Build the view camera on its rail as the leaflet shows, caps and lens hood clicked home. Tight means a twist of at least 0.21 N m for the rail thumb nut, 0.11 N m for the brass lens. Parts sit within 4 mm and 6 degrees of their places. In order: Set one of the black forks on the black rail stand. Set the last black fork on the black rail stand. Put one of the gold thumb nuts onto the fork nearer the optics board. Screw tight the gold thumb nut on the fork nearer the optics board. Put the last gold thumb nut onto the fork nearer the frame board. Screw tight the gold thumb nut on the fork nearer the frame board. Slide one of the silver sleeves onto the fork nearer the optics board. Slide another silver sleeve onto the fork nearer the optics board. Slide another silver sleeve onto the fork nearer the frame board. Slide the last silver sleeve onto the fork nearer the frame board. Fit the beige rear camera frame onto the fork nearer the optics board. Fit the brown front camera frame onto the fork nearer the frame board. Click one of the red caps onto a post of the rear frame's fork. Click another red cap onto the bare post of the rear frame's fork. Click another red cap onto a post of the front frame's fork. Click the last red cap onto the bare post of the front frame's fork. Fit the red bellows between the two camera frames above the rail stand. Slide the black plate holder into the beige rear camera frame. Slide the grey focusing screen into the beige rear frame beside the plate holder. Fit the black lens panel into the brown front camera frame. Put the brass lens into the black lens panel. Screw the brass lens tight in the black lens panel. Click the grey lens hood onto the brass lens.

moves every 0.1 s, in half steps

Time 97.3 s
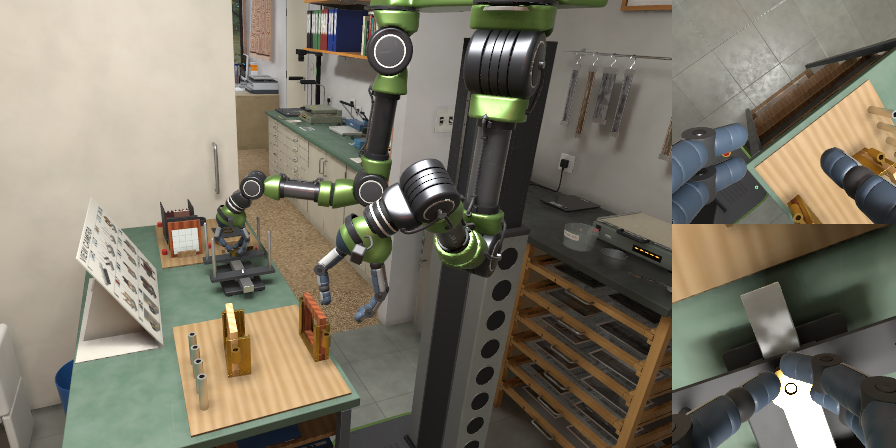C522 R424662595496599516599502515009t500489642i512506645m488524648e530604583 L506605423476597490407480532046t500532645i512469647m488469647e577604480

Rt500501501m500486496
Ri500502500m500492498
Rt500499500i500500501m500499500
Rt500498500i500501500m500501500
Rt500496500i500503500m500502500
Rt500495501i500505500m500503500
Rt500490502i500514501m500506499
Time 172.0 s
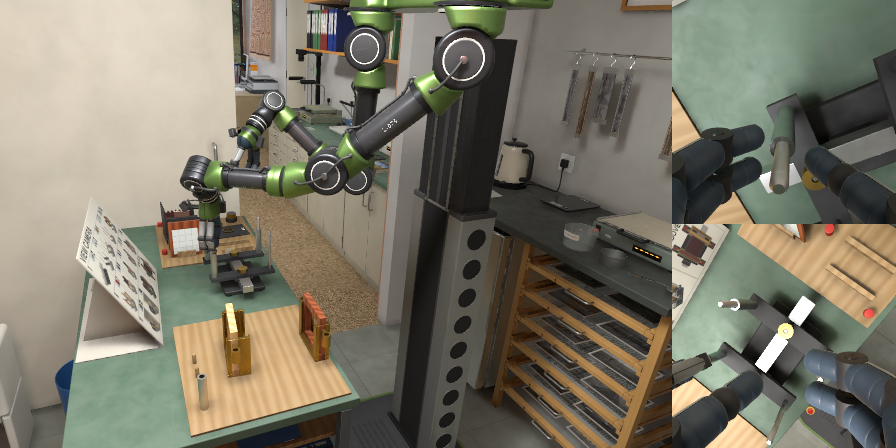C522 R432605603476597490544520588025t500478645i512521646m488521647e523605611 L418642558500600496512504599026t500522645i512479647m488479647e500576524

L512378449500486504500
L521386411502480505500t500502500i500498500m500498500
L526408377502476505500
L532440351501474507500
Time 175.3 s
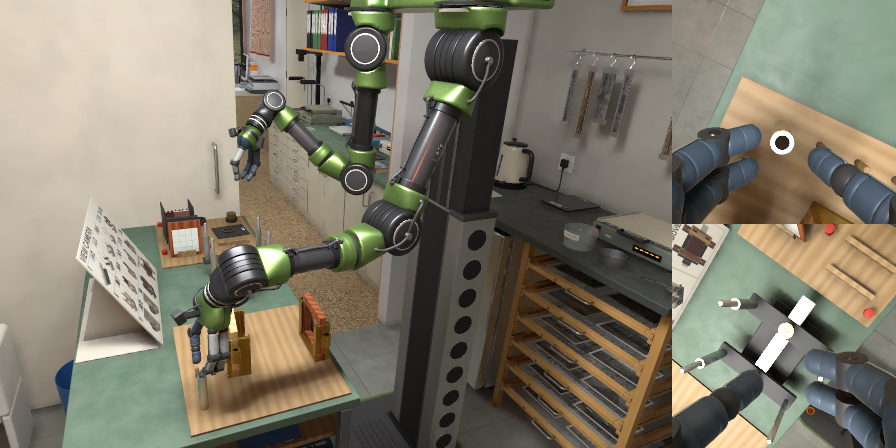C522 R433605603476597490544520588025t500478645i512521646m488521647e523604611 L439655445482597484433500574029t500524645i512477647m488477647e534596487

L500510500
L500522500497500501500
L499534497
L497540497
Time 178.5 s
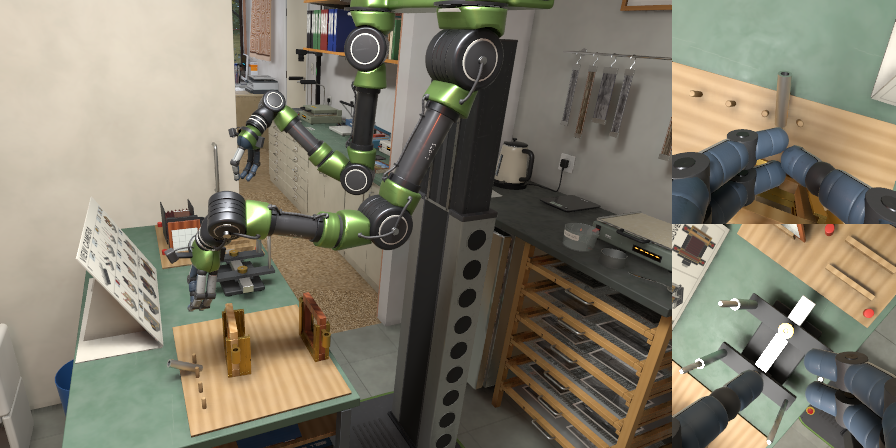C522 R432605603476597490544520588025t500478645i512521646m488521647e523604611 L429638478480597486447501585000t500506643i512495645m488495645e530597497

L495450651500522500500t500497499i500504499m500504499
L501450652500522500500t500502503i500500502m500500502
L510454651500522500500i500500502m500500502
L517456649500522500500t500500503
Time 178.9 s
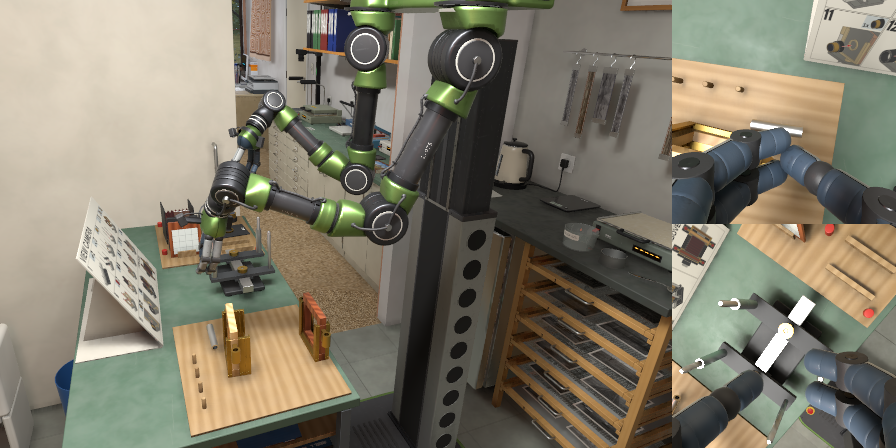C522 R433605603476597490544520588025t500478645i512521646m488521647e523604611 L428630503478597488459502591000t500507644i512495646m488495646e530597504

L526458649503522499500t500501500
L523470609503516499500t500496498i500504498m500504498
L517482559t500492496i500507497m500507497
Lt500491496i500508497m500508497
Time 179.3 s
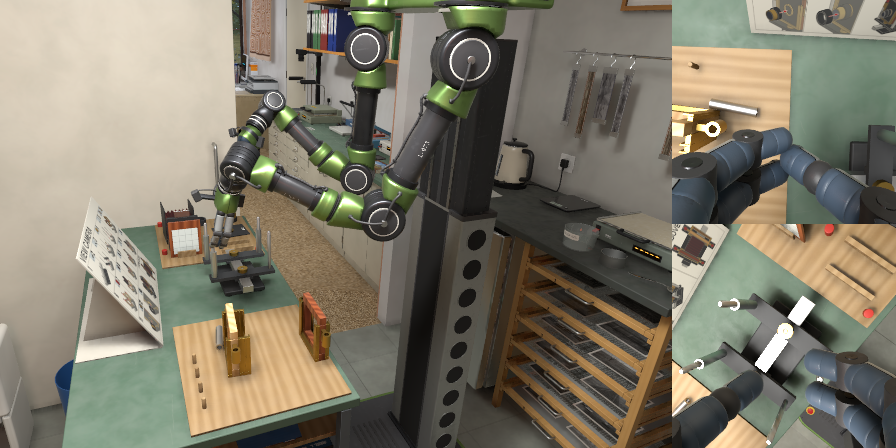C522 R433605604476597490544520588025t500478645i512521646m488521647e523604611 L431625524478597490468502595000t500506644i512497646m488497646e531598510

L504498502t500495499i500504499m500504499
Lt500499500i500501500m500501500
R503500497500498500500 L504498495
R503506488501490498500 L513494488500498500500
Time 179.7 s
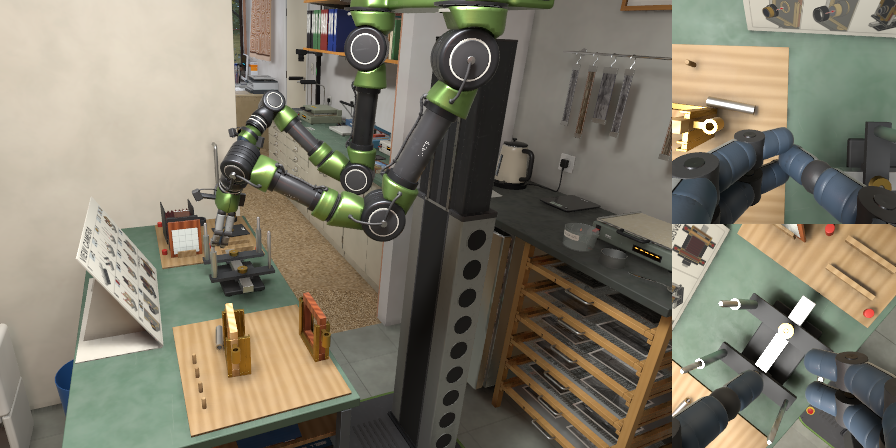C522 R432605603476597490544520588025t500478645i512521646m488521647e523604611 L431625524478597491468502595000t500506645i512497646m488497646e531598510

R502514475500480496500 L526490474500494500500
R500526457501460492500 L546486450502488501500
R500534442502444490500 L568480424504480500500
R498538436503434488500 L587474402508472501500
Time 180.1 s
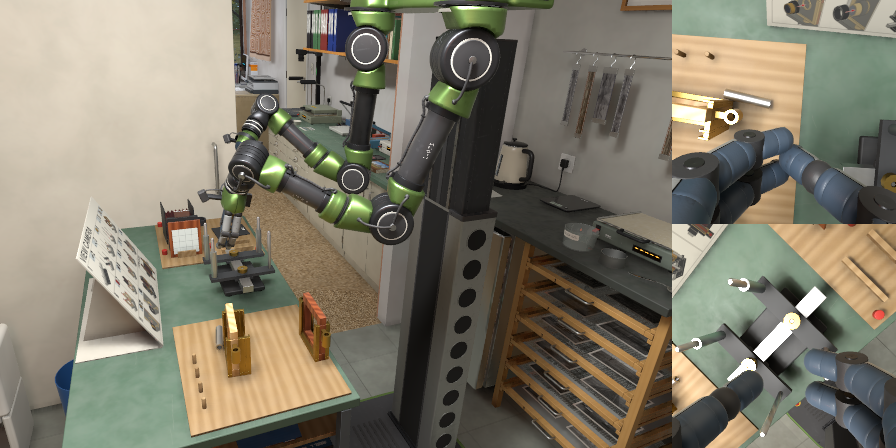C522 R432609597482598487527517595025t500478645i512521646m488521647e519604612 L437623517478597490462501593000t500506645i512497646m488497646e537600508

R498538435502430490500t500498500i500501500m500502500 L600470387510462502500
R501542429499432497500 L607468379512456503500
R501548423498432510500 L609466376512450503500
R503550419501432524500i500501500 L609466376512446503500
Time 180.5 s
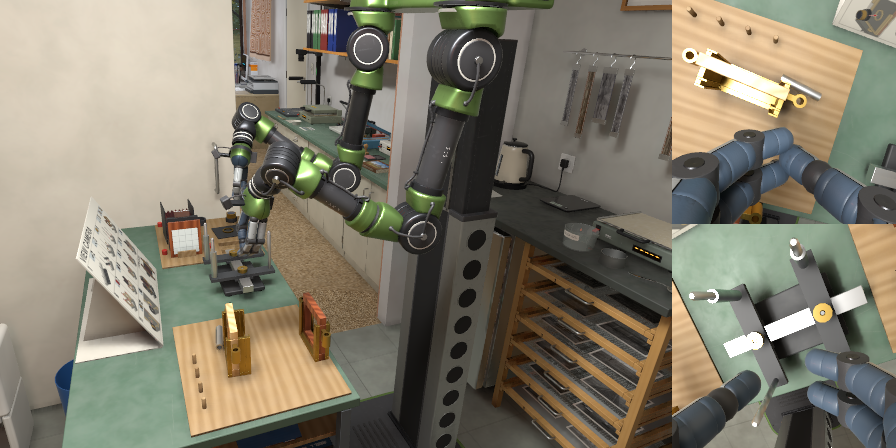C522 R432615587491598483493516598028t500477645i512522646m488522647e512604611 L452618500479597492445495583000t500506645i512497646m488497646e552603505

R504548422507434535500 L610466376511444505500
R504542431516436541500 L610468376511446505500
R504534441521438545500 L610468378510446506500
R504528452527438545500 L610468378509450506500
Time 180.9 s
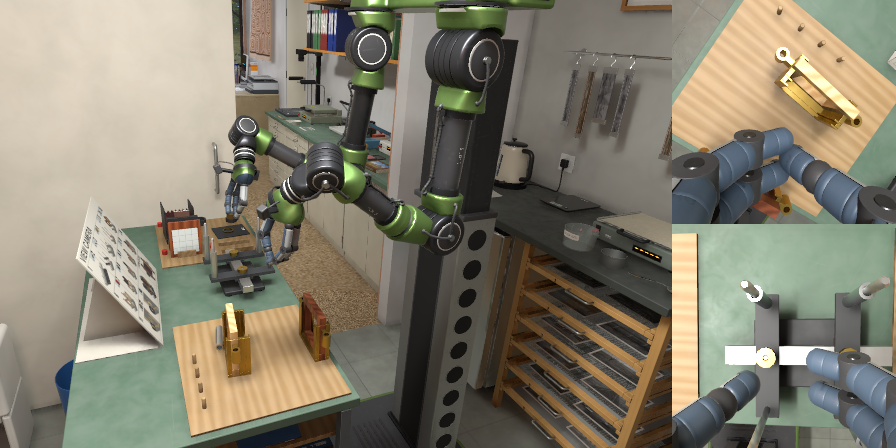C522 R432624573476596484449502586029t500476645i512522647m488522647e515604610 L473612476478597493420486558000t500506645i512497646m488497646e563604507

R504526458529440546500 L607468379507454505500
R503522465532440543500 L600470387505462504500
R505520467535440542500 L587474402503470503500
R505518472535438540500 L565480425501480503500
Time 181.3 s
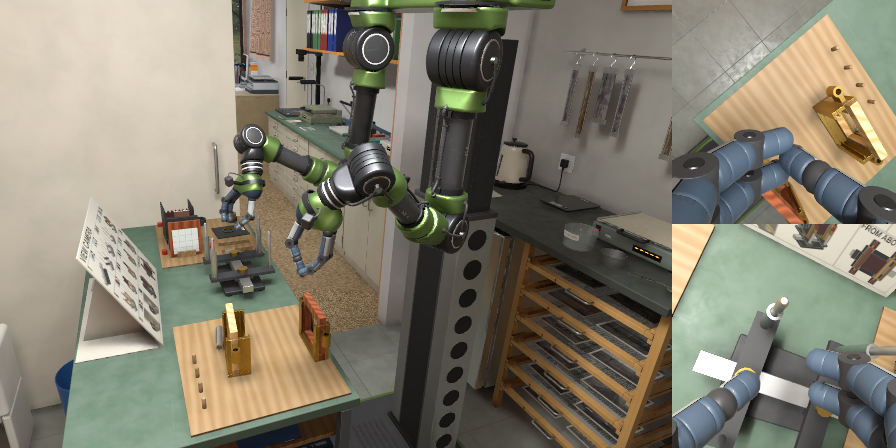C522 R432628566456589489426471561029t500476645i512522647m488522647e519604609 L490607457476597491409481537000t500506645i512497646m488497646e566605509

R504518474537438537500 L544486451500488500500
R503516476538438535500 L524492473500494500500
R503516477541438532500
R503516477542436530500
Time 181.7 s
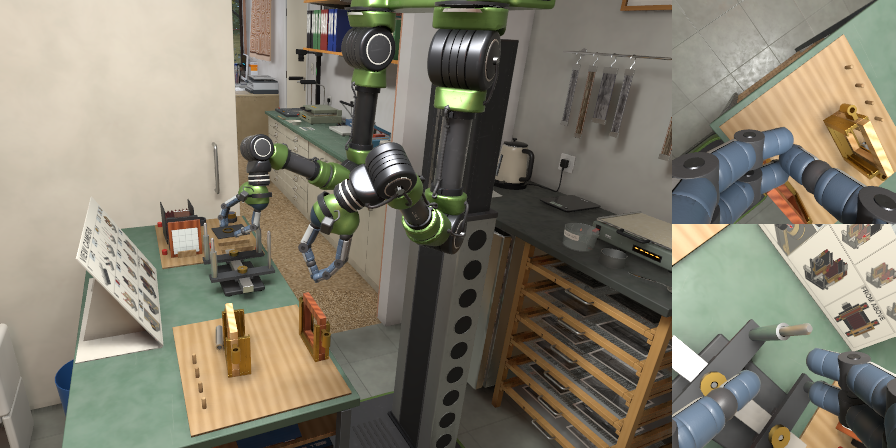C522 R432631562443582489419448528029t500476645i512522647m488522647e522604610 L495605450476597491407480532000t500506645i512497646m488497646e565604508

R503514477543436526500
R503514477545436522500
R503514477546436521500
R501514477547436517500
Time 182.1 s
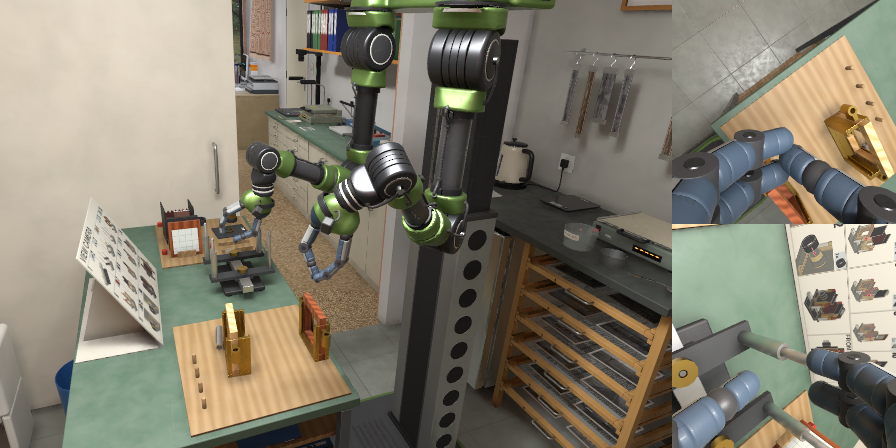C522 R431634558436575486427434482029t500476645i512522647m488522647e523604610 L495605450476597491407480532000t500506645i512497646m488497646e565604507

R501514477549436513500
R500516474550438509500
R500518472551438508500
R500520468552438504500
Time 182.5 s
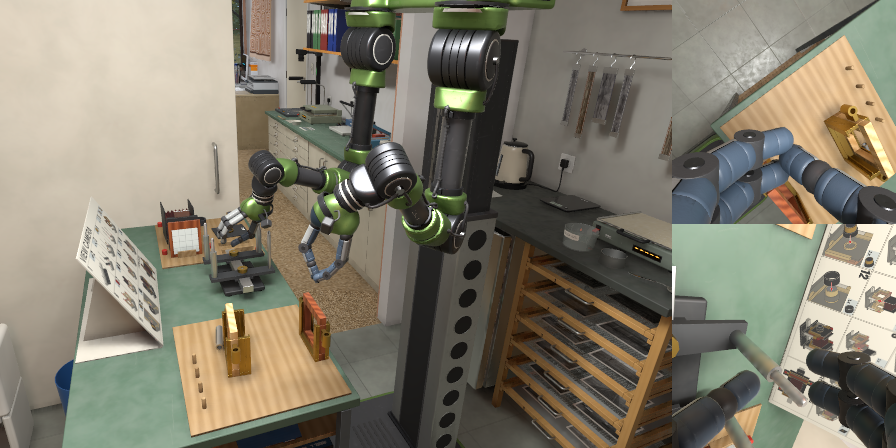C522 R431637553436575483450443435029t500476645i512522647m488522647e521604608 L495605450476597490407480532000t500506645i512497646m488497646e565604507

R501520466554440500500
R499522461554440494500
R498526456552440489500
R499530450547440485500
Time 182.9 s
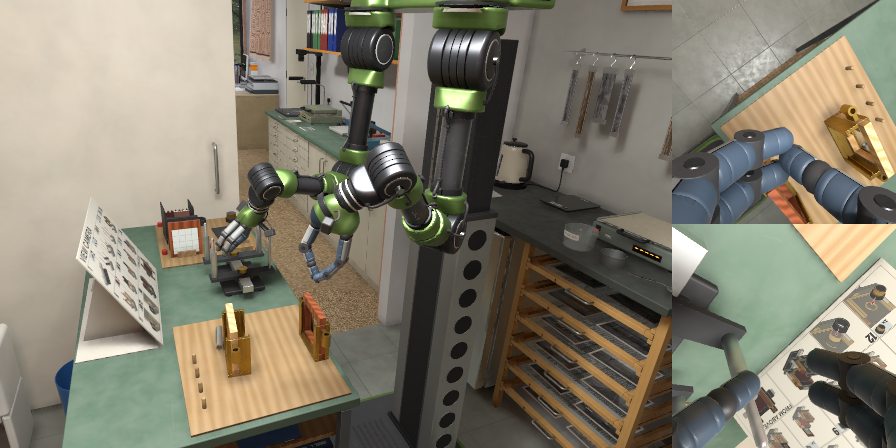C522 R431641546443581486478469408029t500476645i512522647m488522647e516604601 L495605450476597490407480532000t500506645i512497646m488497646e565604507

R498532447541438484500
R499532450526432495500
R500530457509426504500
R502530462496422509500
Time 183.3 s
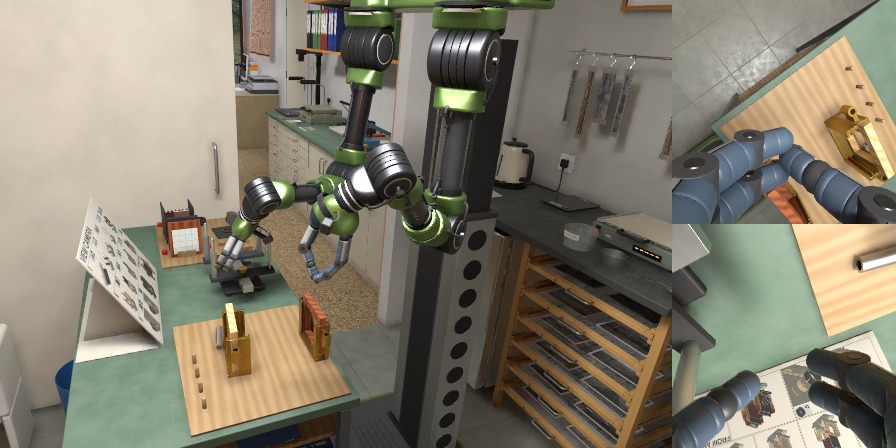C522 R430647537454587481515487402029t500476645i512522647m488523647e513603598 L495605450476597491407480532000t500506645i512497646m488497646e565604507

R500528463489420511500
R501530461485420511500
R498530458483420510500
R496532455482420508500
